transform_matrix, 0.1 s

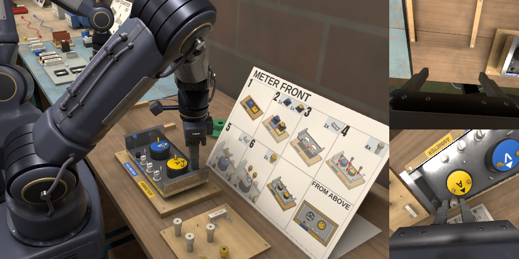R 411 -124 81, 0 0 -100, 44 90 0, 24. L 335 237 151, 1 0 -100, 1 -100 0, 110. Base. Camera 15 -777 595, 45 74 -49, 85 -52 0
right matrix: -0.899 0.438 -0.004 0.411 0.438 0.899 -0.003 -0.124 0.002 -0.004 -1.000 0.081; gripper: 0.024
left matrix: 1.000 0.009 0.005 0.335 0.009 -1.000 0.001 0.237 0.005 -0.001 -1.000 0.151; gripper: 0.110
base: 0.000 0.000 0.000

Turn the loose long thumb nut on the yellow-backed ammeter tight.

right matrix: -1.000 -0.022 -0.003 0.411 -0.022 1.000 -0.001 -0.124 0.003 -0.001 -1.000 0.081
left matrix: 1.000 0.009 0.006 0.335 0.009 -1.000 0.002 0.238 0.006 -0.002 -1.000 0.151
base: 0.000 0.000 -0.001
